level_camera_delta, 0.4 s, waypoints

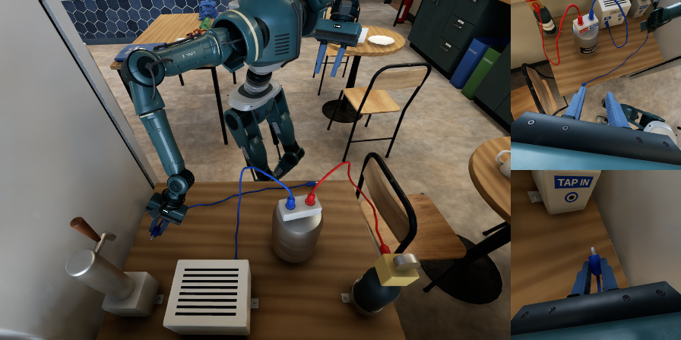R -343 670 355, -53 79 -31, -85 -50 19, 18. L 191 306 654, -25 88 -41, -85 0 52, 36. Base. Camera 1487, -3 74 67, 100 4 0

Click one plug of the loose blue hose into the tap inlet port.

R490518435501475509482 L500500500 B500500500
